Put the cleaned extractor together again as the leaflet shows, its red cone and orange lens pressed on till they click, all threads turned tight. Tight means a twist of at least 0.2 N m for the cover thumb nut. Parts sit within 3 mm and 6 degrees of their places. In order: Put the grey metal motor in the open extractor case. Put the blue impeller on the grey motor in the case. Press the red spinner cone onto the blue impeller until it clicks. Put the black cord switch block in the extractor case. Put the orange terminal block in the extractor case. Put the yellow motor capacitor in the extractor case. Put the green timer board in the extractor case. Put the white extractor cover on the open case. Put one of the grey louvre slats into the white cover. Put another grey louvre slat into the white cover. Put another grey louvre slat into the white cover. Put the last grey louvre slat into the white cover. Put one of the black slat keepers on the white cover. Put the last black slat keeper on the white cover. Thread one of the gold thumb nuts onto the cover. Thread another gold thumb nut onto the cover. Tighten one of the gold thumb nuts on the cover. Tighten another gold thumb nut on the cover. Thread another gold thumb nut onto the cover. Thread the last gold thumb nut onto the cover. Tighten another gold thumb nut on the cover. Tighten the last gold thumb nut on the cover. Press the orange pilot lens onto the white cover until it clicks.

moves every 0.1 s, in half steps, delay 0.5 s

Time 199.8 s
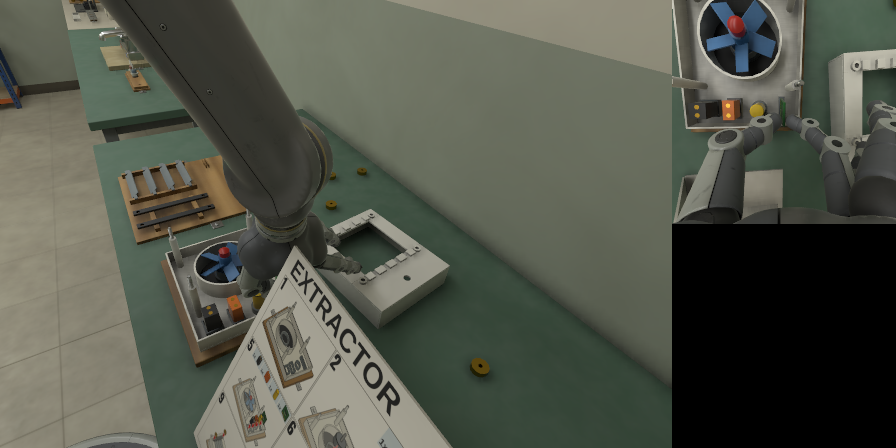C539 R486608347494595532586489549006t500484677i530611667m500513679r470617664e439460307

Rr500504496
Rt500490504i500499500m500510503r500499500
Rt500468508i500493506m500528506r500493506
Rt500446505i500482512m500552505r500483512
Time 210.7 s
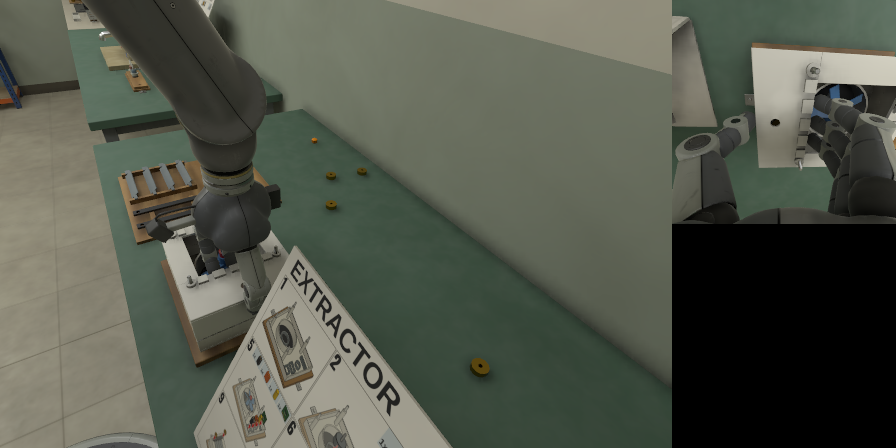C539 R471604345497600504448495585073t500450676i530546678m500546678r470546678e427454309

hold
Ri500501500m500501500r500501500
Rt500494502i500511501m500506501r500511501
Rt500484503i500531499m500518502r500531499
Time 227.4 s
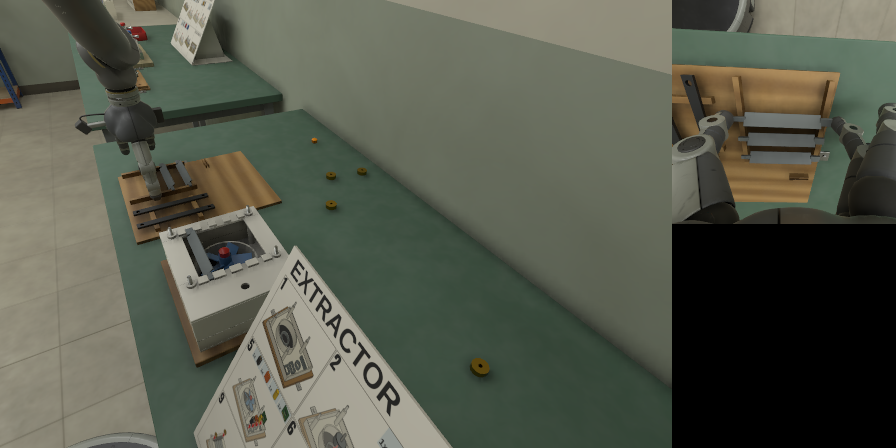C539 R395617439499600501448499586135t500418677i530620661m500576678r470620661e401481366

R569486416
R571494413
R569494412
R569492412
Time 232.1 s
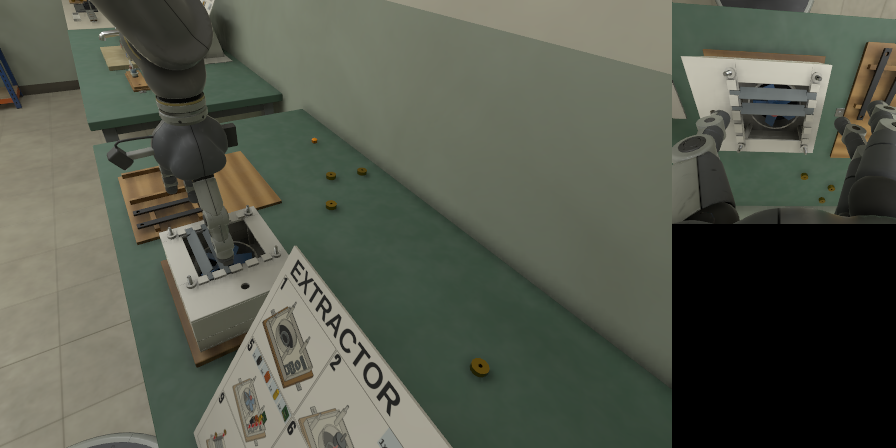C539 R452593368500600502448498585147t500413676i530614665m500583678r470615665e416450313

R443512587i500501499
R445510587502498500500
R443510587r500505496
R441510587
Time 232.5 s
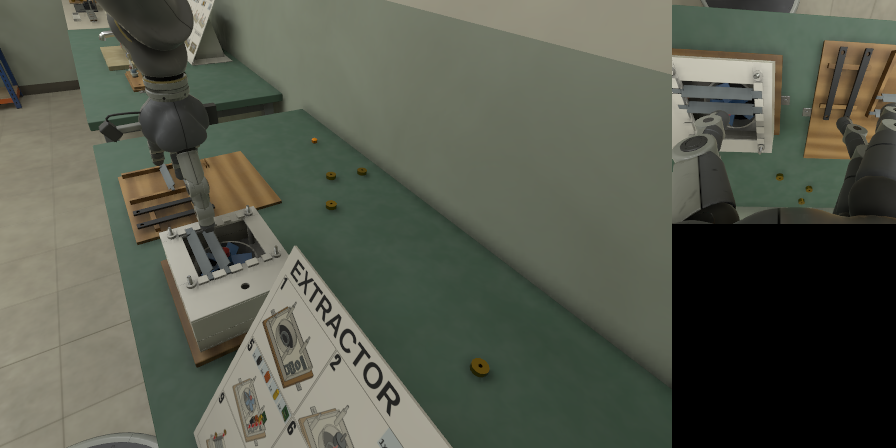C539 R440594387499600501448499585150t500412676i530623658m500585678r470620661e414452323

R443510585r500503497
R443510587
R443512587
R443512585
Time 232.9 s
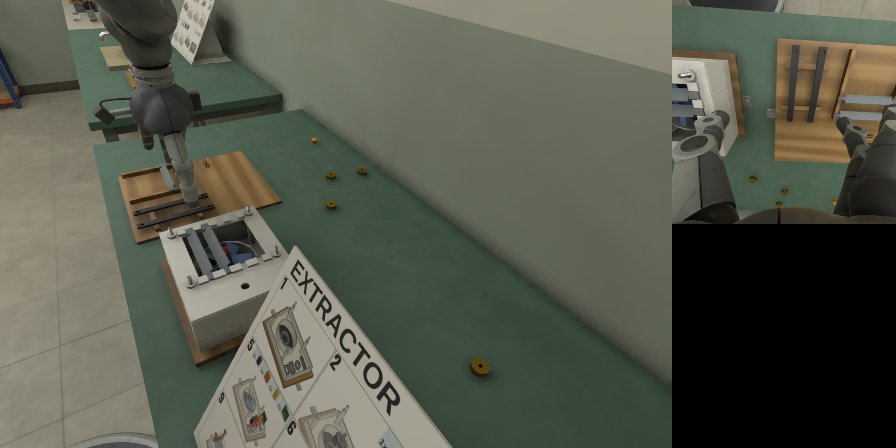C539 R428596407499600501447499585150t500412676i530624657m500585678r470621660e413458336

R448516581
R459532566
R471550545
R486548521
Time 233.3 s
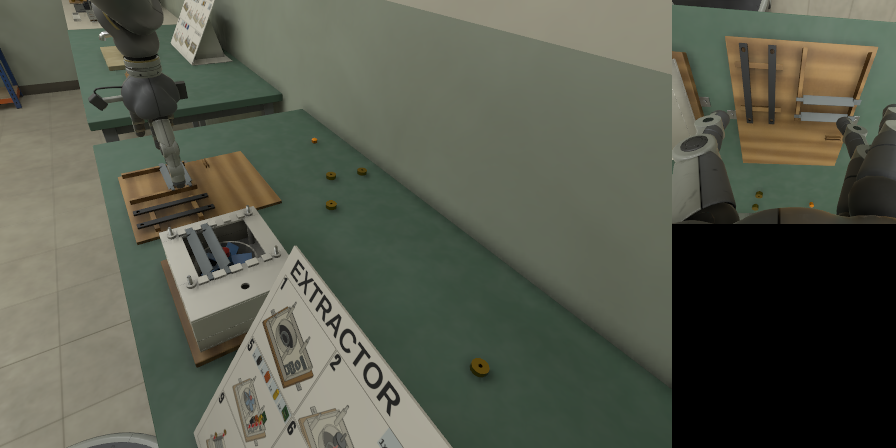C539 R416599424499600501447499585150t500412676i530624657m500585678r470625657e410465348

R498536504
R502520498
R502512498
hold
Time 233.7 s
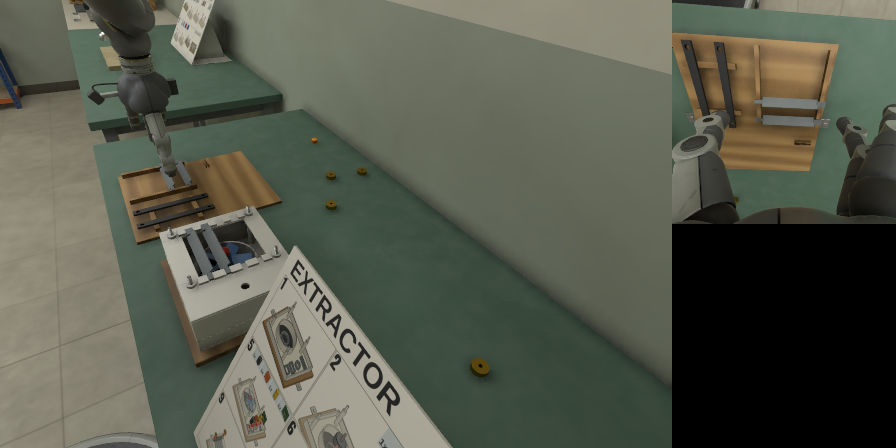C539 R404605442499600501447499585150t500412676i530624657m500585678r470625657e406475361

R500504498
hold
hold
R502500500
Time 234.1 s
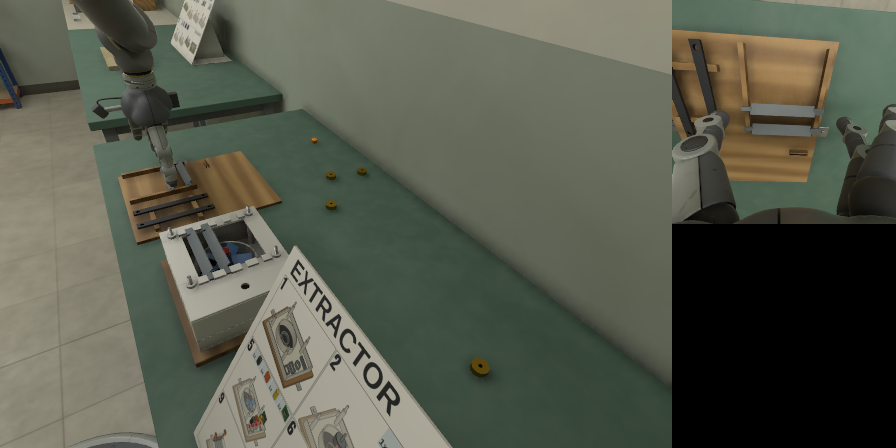C539 R403612444499600501447498585150t500412676i530624657m500585678r470625657e405481365

hold
hold
hold
hold
hold
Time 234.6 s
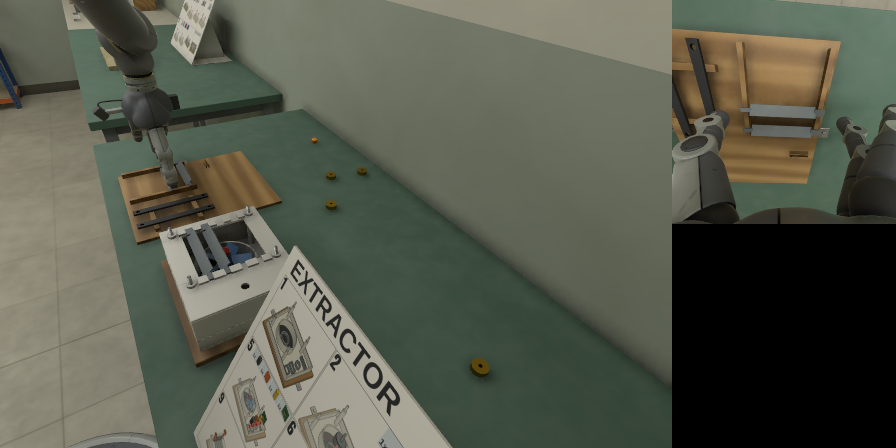C539 R403612444499600502447498585150t500412676i530624657m500585678r470625657e405481366

hold
R498500500
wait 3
R500514500
R498528500
R498534500
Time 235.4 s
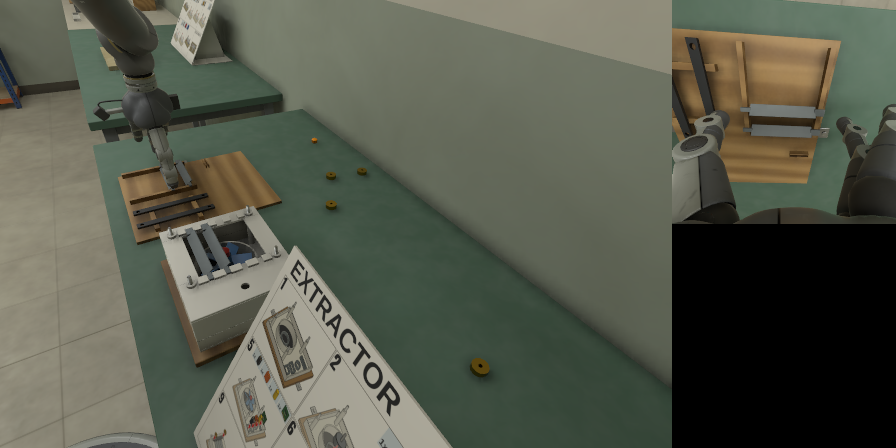C539 R403613444499600502447498585150t500412676i530624657m500585678r470625657e405481366

R500532500
R500520498
R500506500500500500500
hold
hold
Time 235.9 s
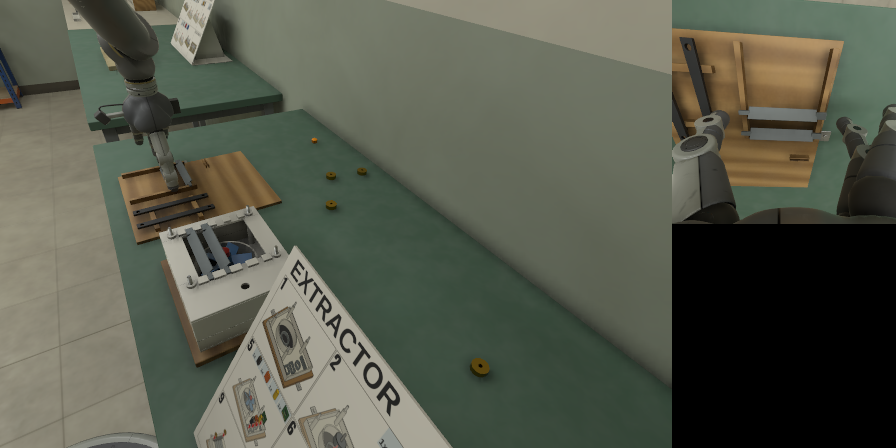C539 R403616444499600501447498585150t500412676i530624657m500585678r470625657e405483367

hold
hold
R502498500
hold
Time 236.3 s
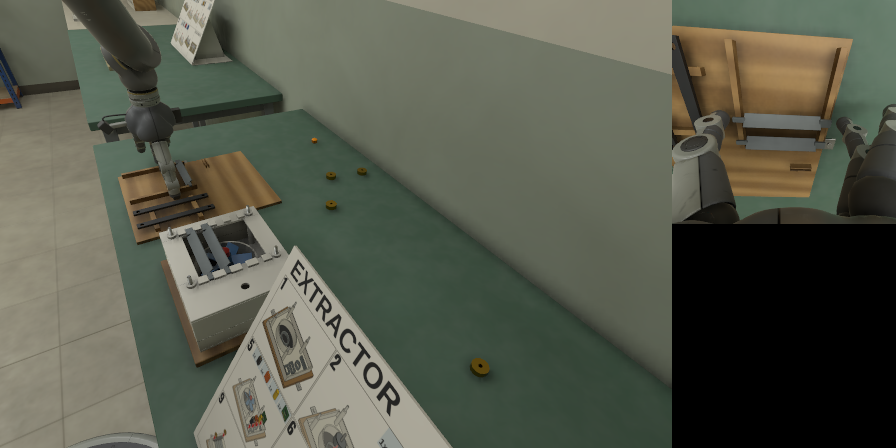C539 R403620444499600501447499585150t500412676i530624657m500585678r470625657e405486369

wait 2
Rt500505500m500495500
hold
Rm500495500
Rt500503500m500496500
Rt500503500m500496500
Rm500496500
Rt500501500m500500499
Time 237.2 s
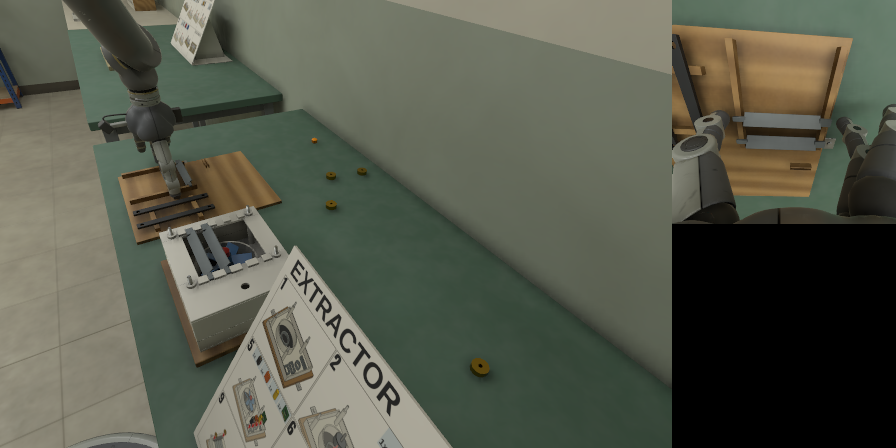C539 R403620444499600501447499585150t500412676i530624657m500585678r470625657e406486369

Rt500501501i500497502m500496501r500497503
R500490500i500493506r500493506
R500470500t500504501i500493506m500493502
R502442496i500494505m500495501r500494505
R505416494i500493505r500494504
R516414478r500495504
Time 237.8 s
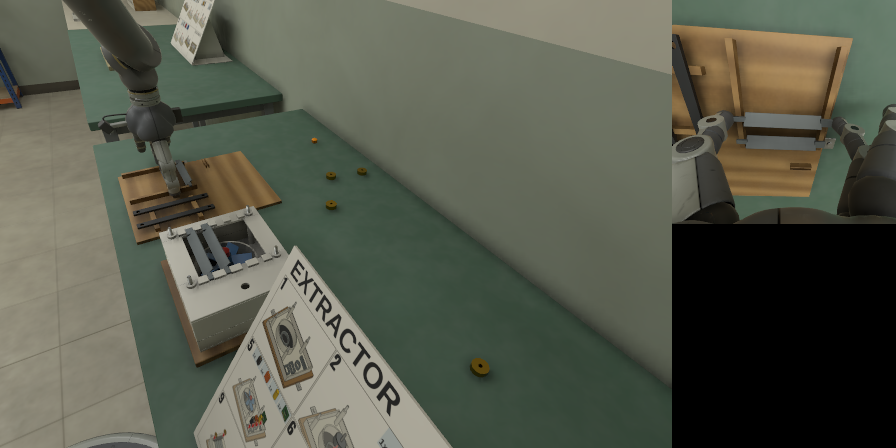C539 R403620444499600501447499585136t500418676i530624657m500578678r470625657e406486369

R537428451i500495503r500496503
R555452429i500497502r500496503
R563476418r500498501
R565490412
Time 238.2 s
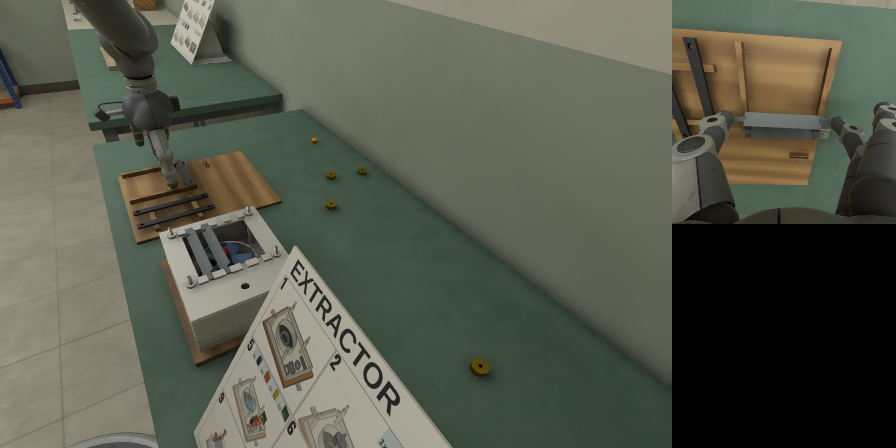C539 R403613444499600502447498585134t500419676i530618663m500576678r470618662e405482366

R567494412r500499501
R569492412
R567492412
R567494410m500494501r500500499
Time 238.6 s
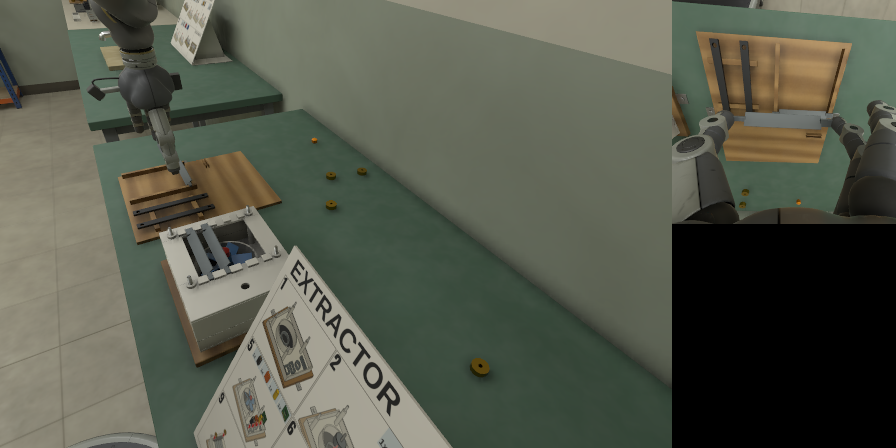C539 R412597432500600502447498585134t500419676i530611667m500577678r470612667e408469354

R567494412
R569492412
R567492412m500495501r500500501
R567494410498502500500
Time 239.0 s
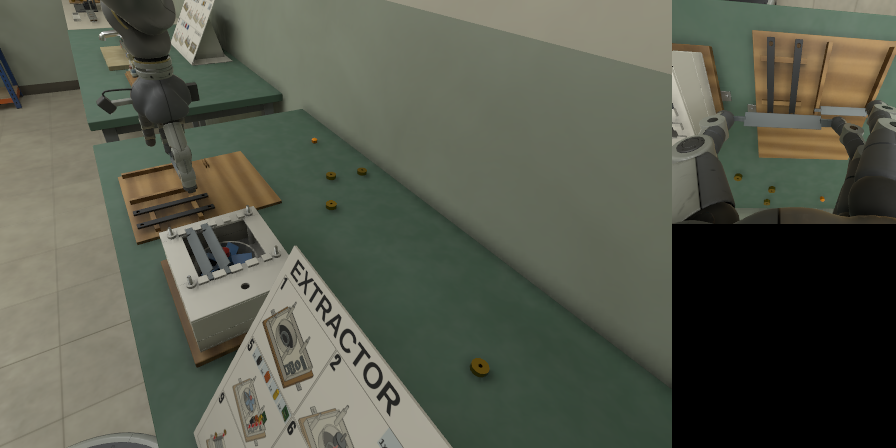C539 R427596413499600502447498585134t500419676i530611667m500577678r470611668e413461341

R567494412
R567494414r500503498
R565498414r500505496
R551510435e510500483
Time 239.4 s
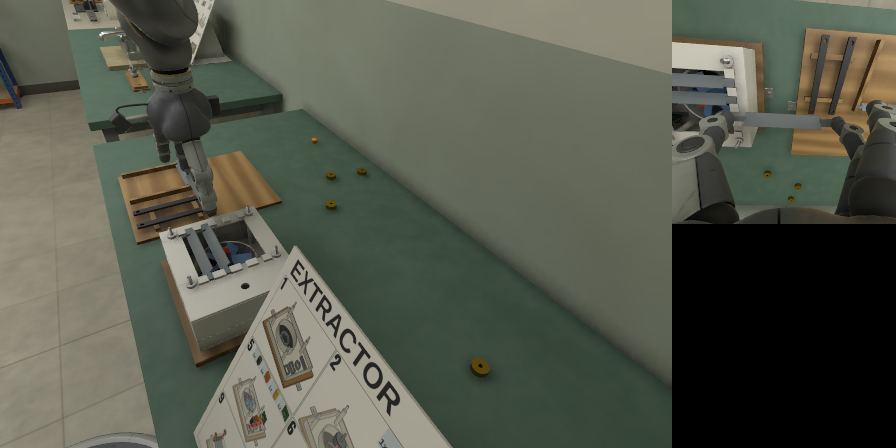C539 R442594393499600502447498585134t500419676i530611667m500576678r470611667e416455329

R527530467
R507534493
R502524498
R500510498
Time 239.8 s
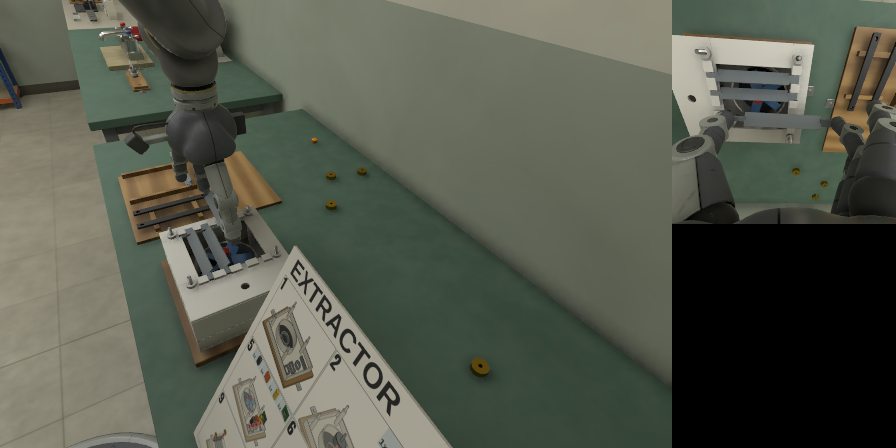C539 R457593374499600502447498585134t500419676i530611667m500576678r470613667e419452318

R500504500
R500502502
hold
hold
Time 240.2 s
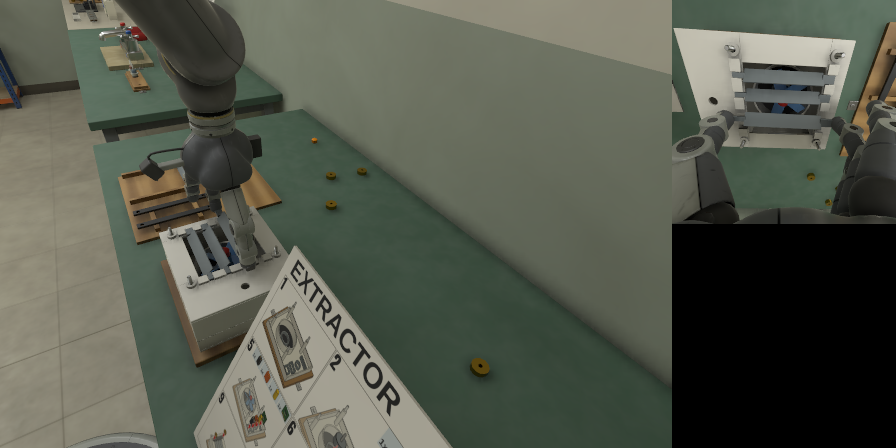C539 R462599367499600501448498585134t500419676i530611667m500576678r470613667e422453317

R498500500
hold
R500500500
hold
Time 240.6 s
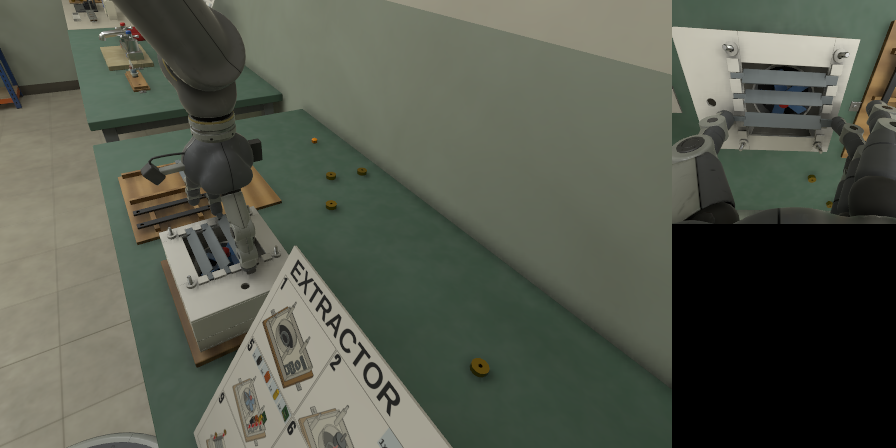C539 R462600367499600501448499585134t500419676i530611667m500576678r470613667e423454318

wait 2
R498502500
R496504498498498498500
R498504498
hold
R500504498
R500506498
